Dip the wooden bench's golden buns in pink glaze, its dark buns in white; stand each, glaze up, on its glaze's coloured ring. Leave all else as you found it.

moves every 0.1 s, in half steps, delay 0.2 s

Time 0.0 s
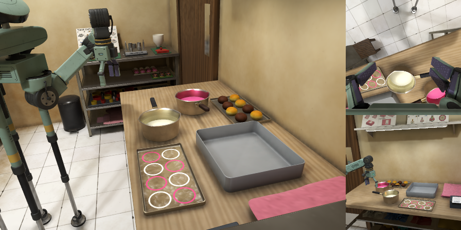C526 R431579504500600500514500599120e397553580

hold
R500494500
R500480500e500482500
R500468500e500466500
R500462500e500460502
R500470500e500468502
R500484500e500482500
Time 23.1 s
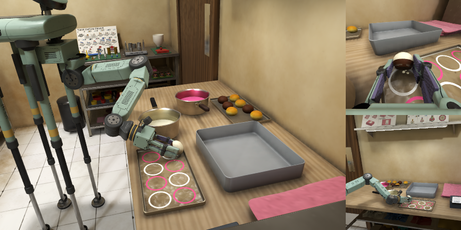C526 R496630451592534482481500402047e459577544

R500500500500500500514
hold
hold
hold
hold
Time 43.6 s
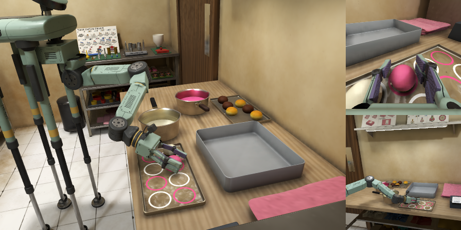C526 R499631432587537468466500406061e458583537

hold
R500474500
R500442502
R506412511e498444521
R515400524500500502500
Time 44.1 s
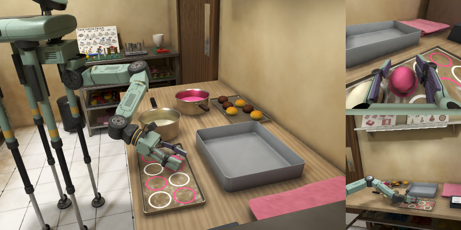C526 R499622433587537468466500406061e458580538

R526424542501498504500
R541464563501498504506
R557488583499498506500
R566498597499496506500
R569500605500496508500e504490597
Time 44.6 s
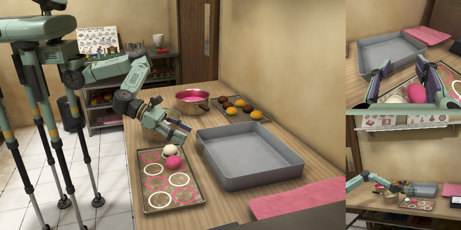C526 R508609446586540469467499406067e459569554

R567502603500496508500e498486594
R567500605500496508500
R567502607500496508500
R569502607500494508500
R569500605500494508500
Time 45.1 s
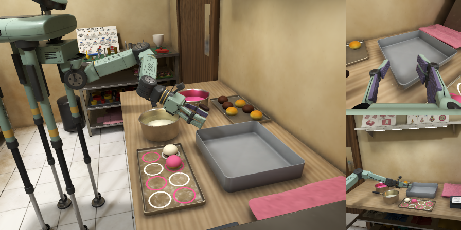C526 R527609475584546472471496404067e459567580

R569500605500496508500e481494569
R567500607500496508500
R568500609500494508500
R567502605498494509500
R567502603500496508500
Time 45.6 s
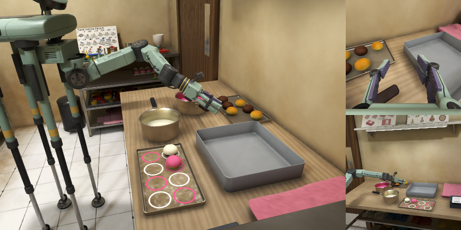C526 R545609504582553476476493403067e454567598

R569500607500496508500e484500534
R567500603500496508500e486498525
R567500607500494508500
R567502607499494506500
R567506603499496506500
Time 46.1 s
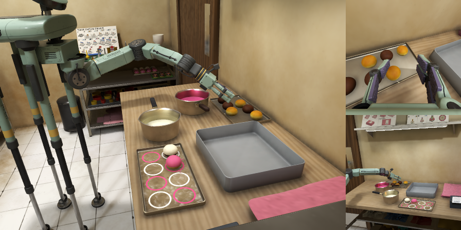C526 R566609535578560480481491402067e450568606

R556518589499496506500
R545528573
R532528549500498502500e506520497
R520520529
R509508513
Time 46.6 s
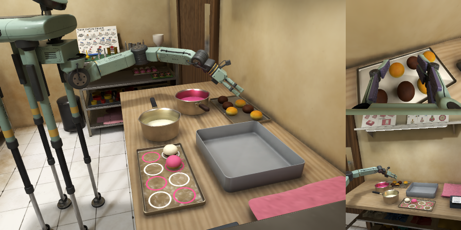C526 R579615555575563481484489402067e451576607

R503504504500498500500
hold
hold
hold
R502516500
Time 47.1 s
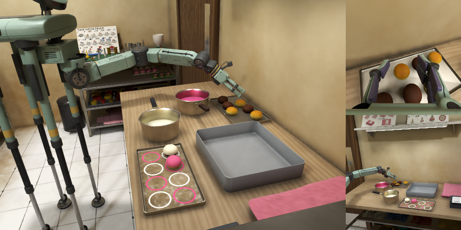C526 R579616556575563481485489402067e452577607

R504532499
R508544498
R512542498
R511540496
R507538497
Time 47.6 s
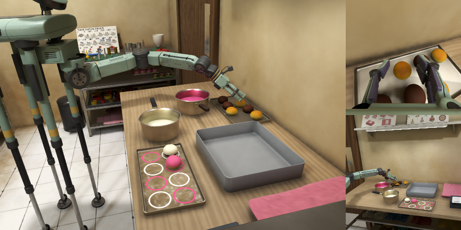C526 R581624555575563481485489402067e453581606

R504530497
R502518502
R500508502
hold
hold
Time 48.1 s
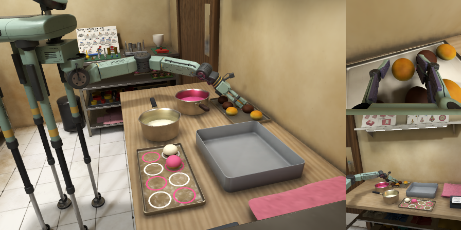C526 R582631555576563481485489402067e454585605

R500500500500500500479
hold
hold
hold
hold
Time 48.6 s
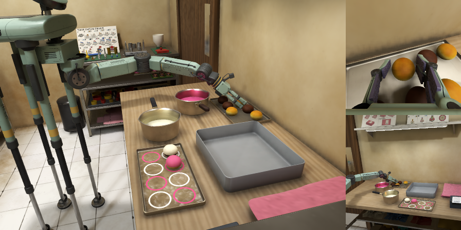C526 R582631555576563481485489402055e454585605

hold
hold
hold
hold
hold
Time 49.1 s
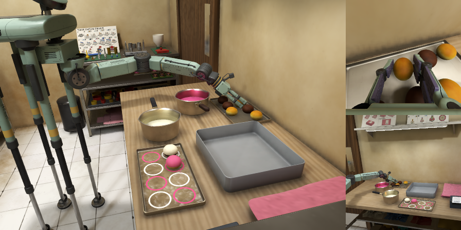C526 R582631555576563481485489402047e454585605

hold
hold
hold
hold
hold
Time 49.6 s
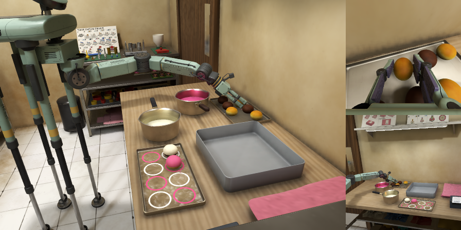C526 R582630555576563481485489402047e454585605

hold
R500482500e502486498
R500458500e500474498
R496420499496498503500e496460499
R487396498489494508500e494450499
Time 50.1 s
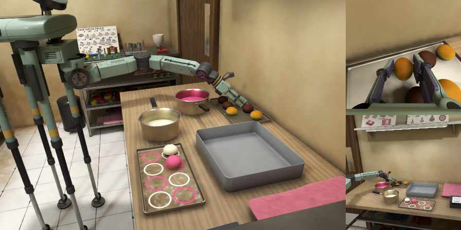C526 R582626555576563481485489402046e454583605

R475388499480486514500e490444502
R465402499471480520500e489452504
R455434497463472528500e489462506
R447466498456462535500e488472511
R442490497455454539500e486480513
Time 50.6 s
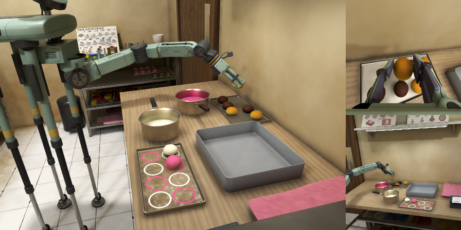C526 R573601554567571478508464407047e451570606

R440498497455450539500e487482515
R440504497454444537500e483482519
R443504499458440535500e481480520
R440502497457434533500e478476523
R440502497457430531500e472474526
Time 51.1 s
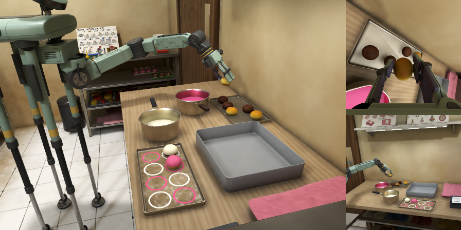C526 R559600554554581476557444440047e447564611

R441502499458424526500e473482528
R441504499457420522500e474496534
R442502497455416519500e472498536
R442502497452414515500e474504536
R445500498453414511500e474506534
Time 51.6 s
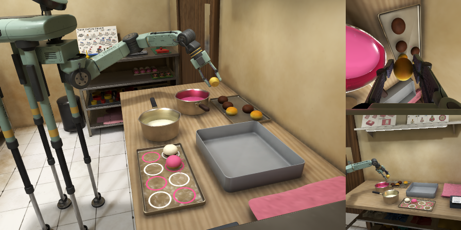C526 R541600553553583481584453527047e439560619

R445502498451410507500e478516533
R447502498452412503500
R447506498453416501500
R453516499457426500500
R461528499465442499500e487506515
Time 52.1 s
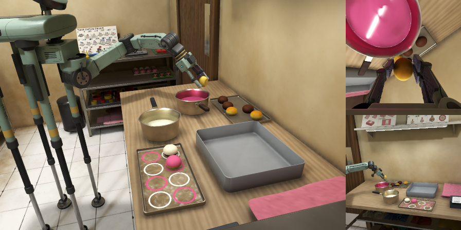C526 R526601553561578491533484593047e432562628

R474528501477460498500e493504507
R484520499485476499500e497504505
hold
R498506500498498500500
hold
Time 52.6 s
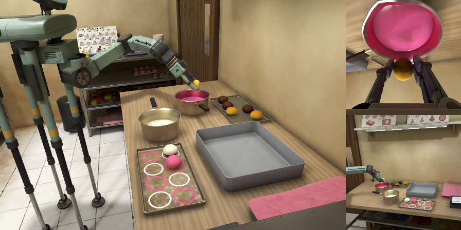C526 R521606553564576496507500600046e430563630

R500500500
hold
hold
hold
R504518499499500494500
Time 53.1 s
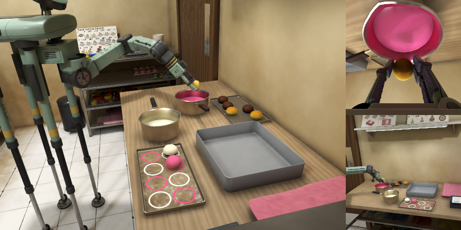C526 R521606553564577496507500600046e430563630

R510538500500498488500
R516548499499500482500
R520550498497500476500e500538512
R518548499497500476500
R514544499498500480500
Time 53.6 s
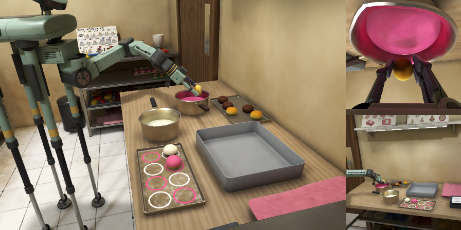C526 R524616553573568495506500600047e431570632

R506534499
R502524498499500496516
R500512500
hold
hold
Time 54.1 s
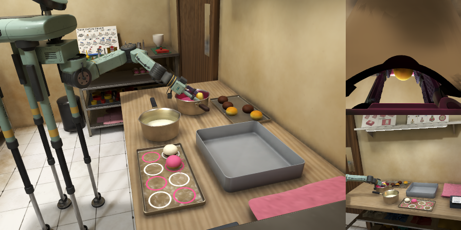C526 R526624552580560495506501600053e431578633

hold
hold
hold
R490500500
R482502501500500500483
